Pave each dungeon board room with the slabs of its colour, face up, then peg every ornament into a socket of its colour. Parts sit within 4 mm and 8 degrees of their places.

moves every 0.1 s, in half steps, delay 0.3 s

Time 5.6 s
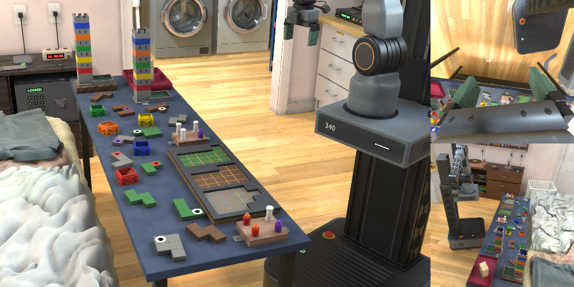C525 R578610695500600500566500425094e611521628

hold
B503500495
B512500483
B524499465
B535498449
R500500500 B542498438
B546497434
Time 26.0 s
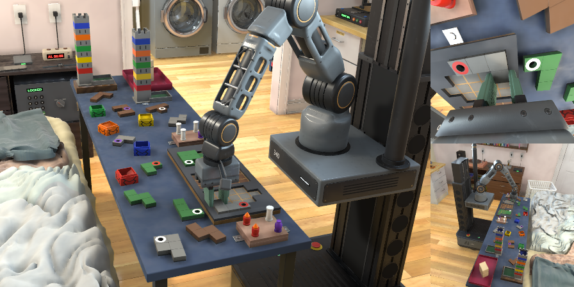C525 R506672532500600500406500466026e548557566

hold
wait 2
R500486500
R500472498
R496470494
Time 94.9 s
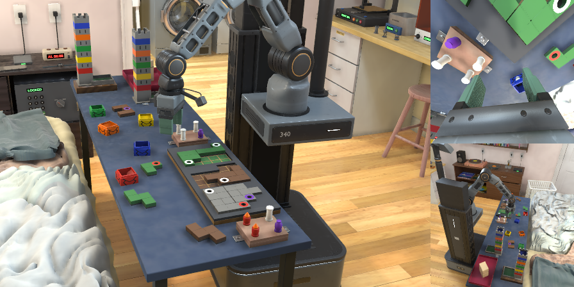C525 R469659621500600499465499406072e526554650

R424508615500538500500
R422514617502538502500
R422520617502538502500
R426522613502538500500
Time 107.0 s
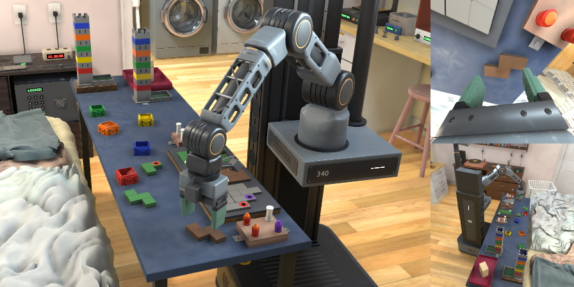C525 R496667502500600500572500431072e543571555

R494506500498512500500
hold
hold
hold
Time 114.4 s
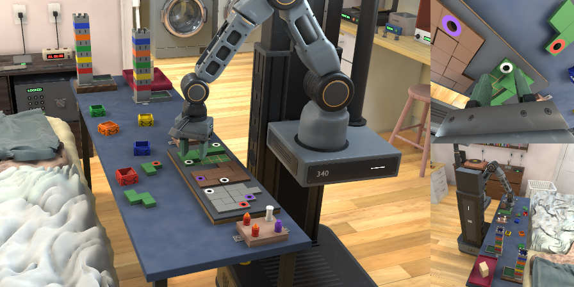C525 R486667586500600500412500547044e540555595

R452512504500542500500
R470508503500526500500
R488504500500512502500
hold
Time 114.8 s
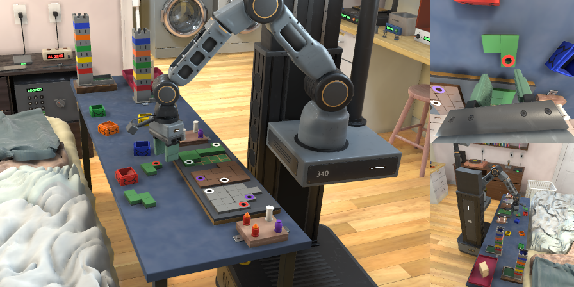C525 R469669587500600500446500584044e530563595

hold
R500500498
hold
hold
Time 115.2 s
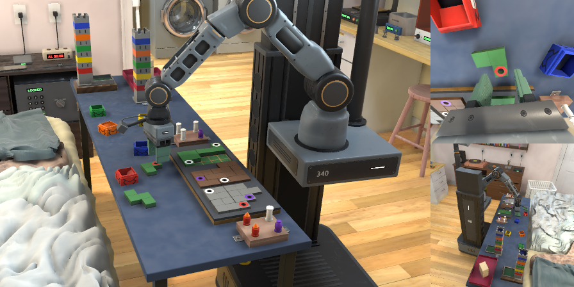C525 R466670587499600500453500588044e529564595

hold
R502506500500502500500
R504512500500504500500
R504518500
R502518500500502500472
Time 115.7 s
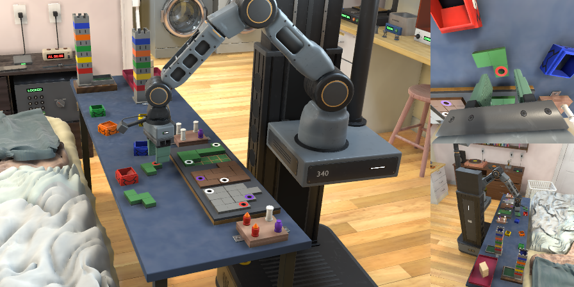C525 R466670587499600500453500588044e529564594

R500516500
R498510500
R500506500
R500502500
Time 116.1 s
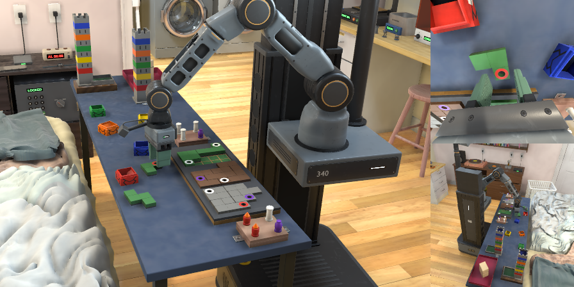C525 R467673587499600500455500589044e527565594

hold
hold
hold
hold
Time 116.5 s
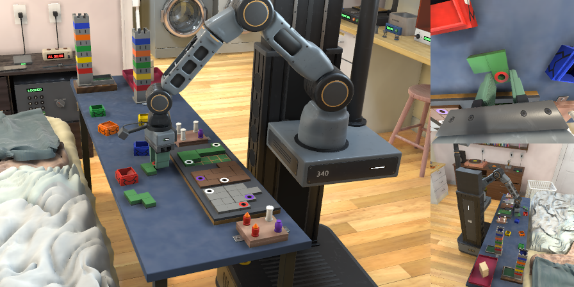C525 R467675587499600500455500589026e527566594

hold
R502486500500498500500
R504470500500494500500
R508456502500482500500
R514452502500468500500
R524466501500448498500
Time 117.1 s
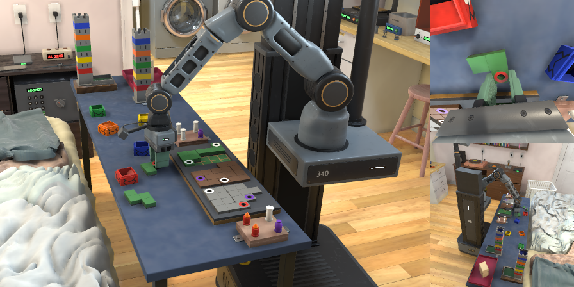C525 R467673587499600500454500589026e529564594

R530486501500432498500
R534498503500420500500
R538500505500414500500
R540500503500412500500
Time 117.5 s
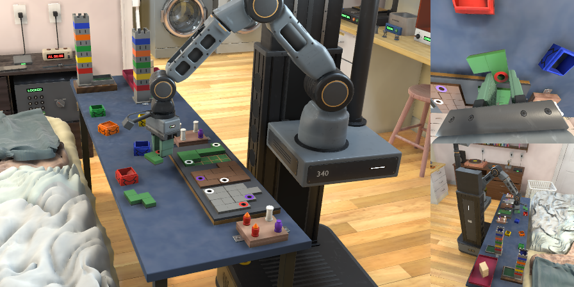C525 R471665587500600500430500571026e534559595

R540500503500412500500
R540498503500412500500
R540500503500410498500
R540500503500410498500
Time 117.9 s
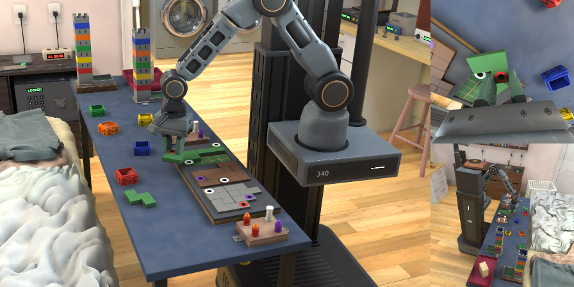C525 R479665588499600500401499516026e539555596

R538500505500412500500
R540500505500412500500
R540500503500410500500
R538500503500410500500
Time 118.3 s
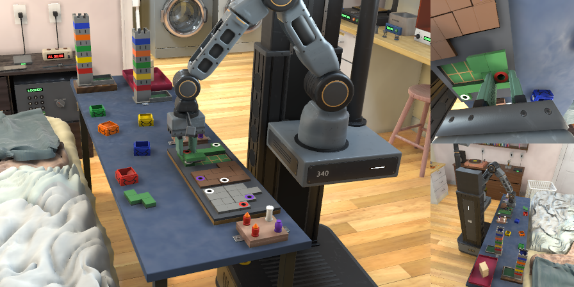C525 R487665588500600500412500452026e544552596

R538500503500412498500
R538500503500412498500
R538502503500414500500
R534506503500424500500
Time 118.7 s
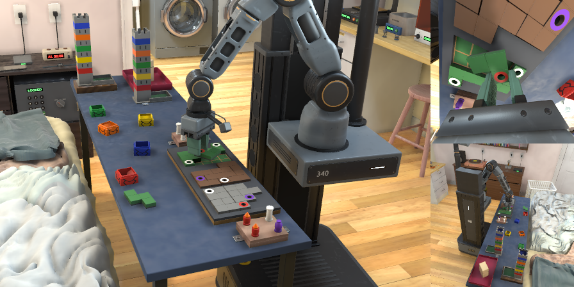C525 R496665589499600500460500408026e549549597

R528510501500440500500
R518508501500458500500
R512506502500474500500
R506504500502488500500
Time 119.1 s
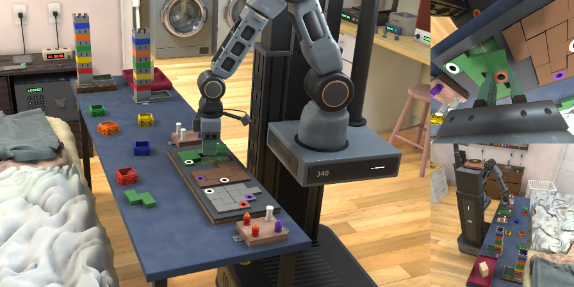C525 R503666589500600500517500402026e552547597

R502502500500496500500
hold
hold
hold
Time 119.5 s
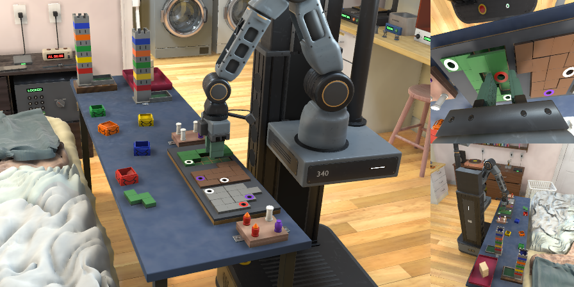C525 R506667589500600500534500406026e553547597

R500504500
R500508500
R500510500
R500512500
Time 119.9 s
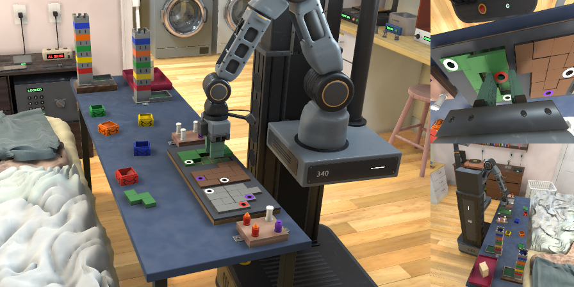C525 R506667590500600500534500406026e552548597

R500514500
R500514500
R500510500
R500508500
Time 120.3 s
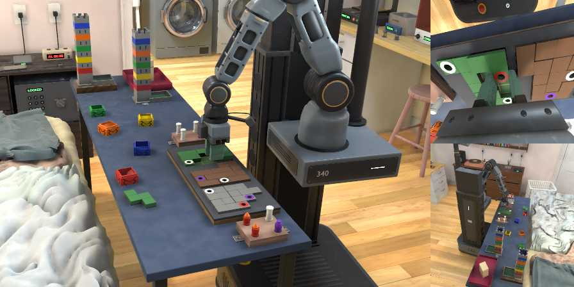C525 R506670590500600500534500406026e550549596

hold
hold
hold
R500502500500500500510
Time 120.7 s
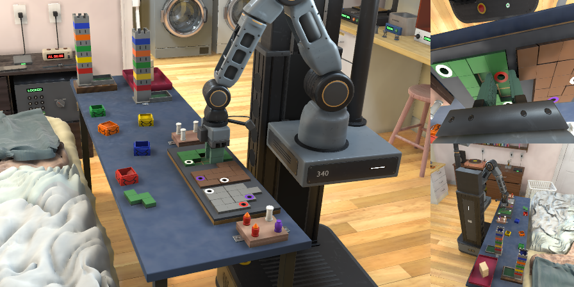C525 R506672590500600500534500406026e548549596

R500502500500500500507
hold
hold
hold
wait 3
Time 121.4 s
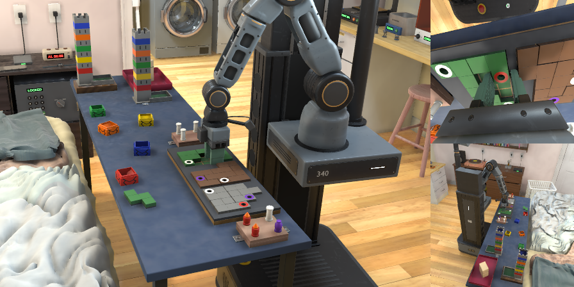C525 R506672590500600500534500406033e548550596

R500484500
R498470498500502500500
R492470490500508500500
R479480479500516500539
R461490459500532500500
R444496442500550500500
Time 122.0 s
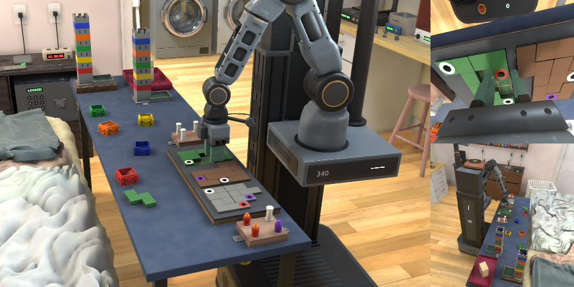C525 R505668589500600500533500405033e552548597

R425500420500564500500
R413502407500574500500
R409502401500580500500
R407502401500582500500
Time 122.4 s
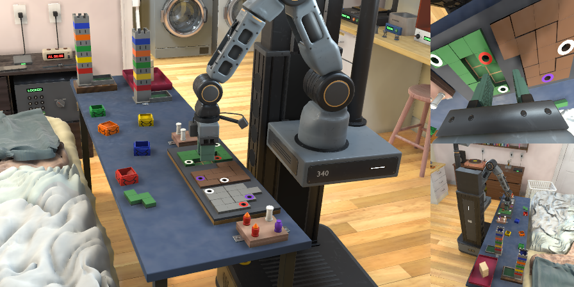C525 R496666580500600500505500400048e546551591

R407504401498582502500
R409508403498580502500
R419512415500572502500
R434516428500560500500
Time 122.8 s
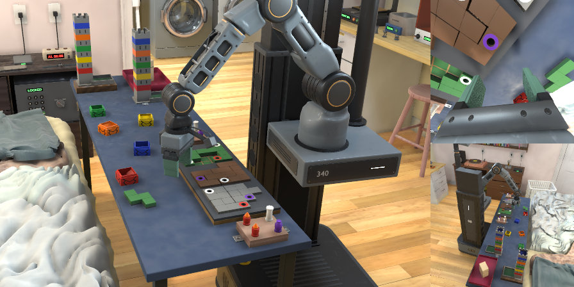C525 R476666559500600500449501414072e534563581

R454514451498540500500
R471510471498524502500
R486504488498512502500
hold
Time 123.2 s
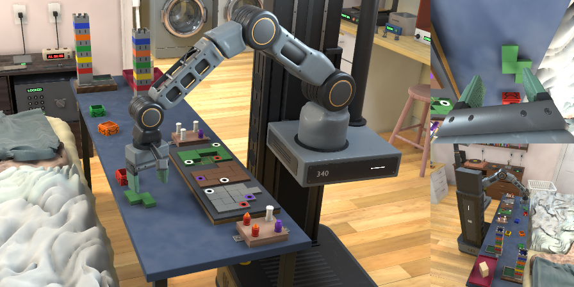C525 R460669542500600500415501448072e525577572

hold
hold
hold
R502504500
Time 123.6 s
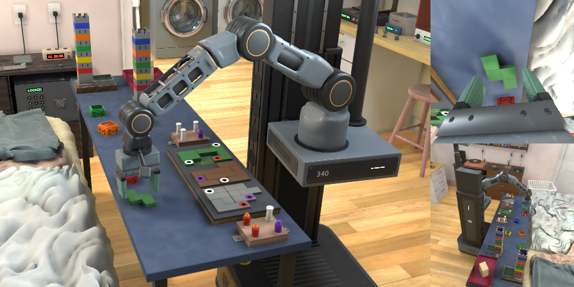C525 R457670539500600500411500455072e524579572

R502510502
R502516502
R502516502500500500473
R502514500
R500510500
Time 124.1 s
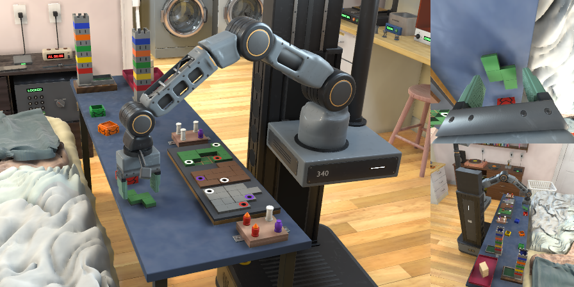C525 R458671539500600499411499455072e524579572

hold
hold
R500500500
hold
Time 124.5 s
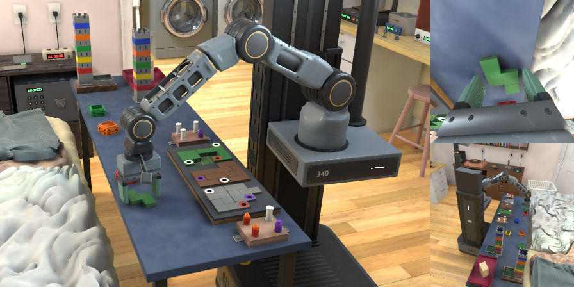C525 R458674539500600499411499455067e523580571

hold
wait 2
R500486500
R502470502500498500500
R510454512500490500500
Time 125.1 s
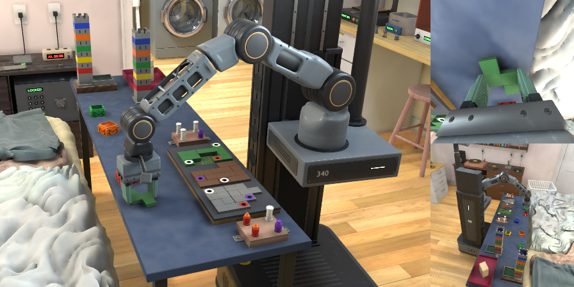C525 R458674539500600499411499455055e523580571

R523450527502478500500
R538462549502464500500
R552482566500448500500
R565496582500434498500
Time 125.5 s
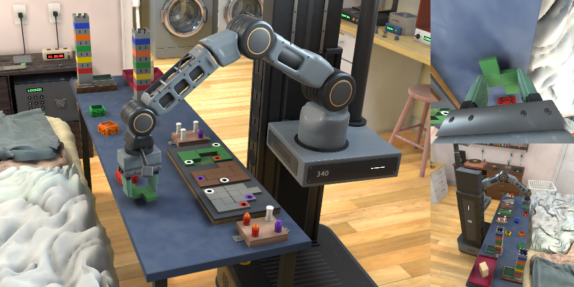C525 R459667541499600499413499450055e527574574

R575498594500426498500
R579500599500422500500
R581500601502420500500
R579502599502420498500
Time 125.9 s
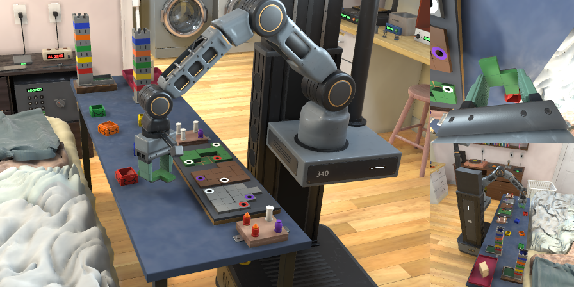C525 R471664556500600500441499419055e535561583

R575504598502422498500
R567508584502432500500
R554512568502446500500
R538512547502462498500
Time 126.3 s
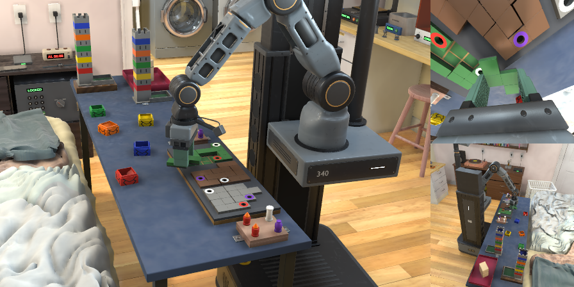C525 R489664577500600499495499400055e546551593

R523508529500476498500
R510504514
hold
hold
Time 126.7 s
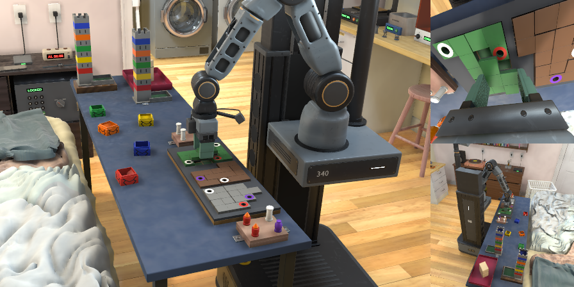C525 R499666590500600500531500405055e550549597

hold
hold
R500504500
R498510500500498500500
R498514500
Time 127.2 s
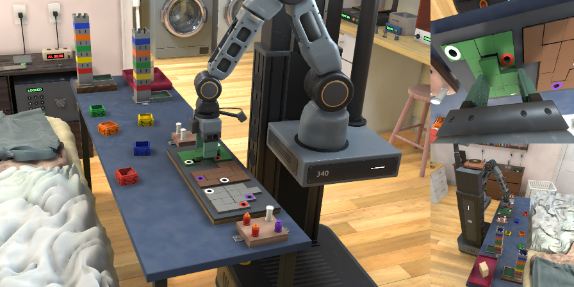C525 R500666591500600500533500406055e550549597

R500514500
R500512500
R500510500
hold
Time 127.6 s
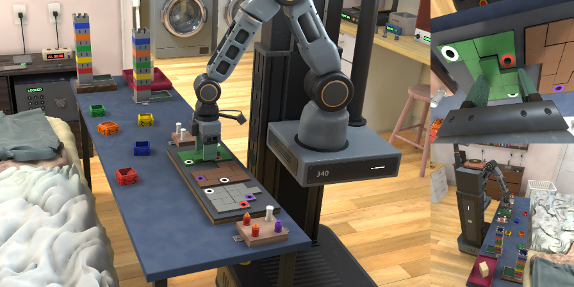C525 R500669591500600500534500406055e547550597

hold
hold
R500500498500500500510
R500500498500500500507
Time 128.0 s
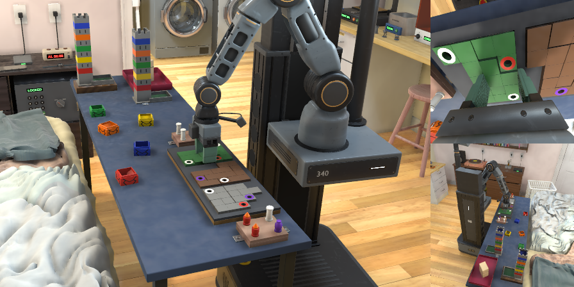C525 R500670591500600500534500406055e546550597

R500500500
hold
hold
hold
hold
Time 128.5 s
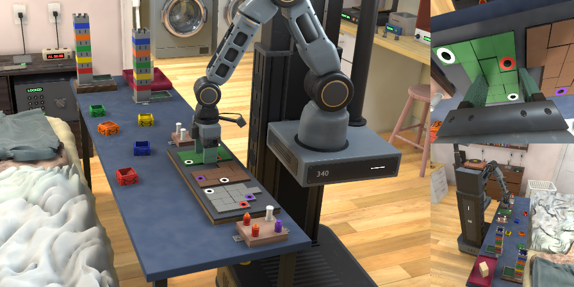C525 R500670591500600500534500406062e546551597

hold
R500484504500498500500
R498466510500494500500
R495448530500482500500
R490444554500466500473
R485462587500446500500
R480484613500430500500
